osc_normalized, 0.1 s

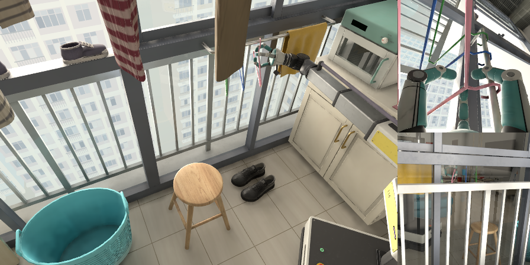R 805 -551 1061, 94 30 15, -12 -12 98, 32, tips 0 -23 132, 21 12 133, -22 12 133. Camera 641 721 1768, 24 -65 -72, -94 -35 0

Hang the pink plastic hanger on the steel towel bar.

[0.000, 0.000, 0.000, 0.000, 0.000, 0.000, 0.56, 0.000, 0.000, 0.000, 0.000, 0.000, 0.000, 0.000, 0.000, 0.000]
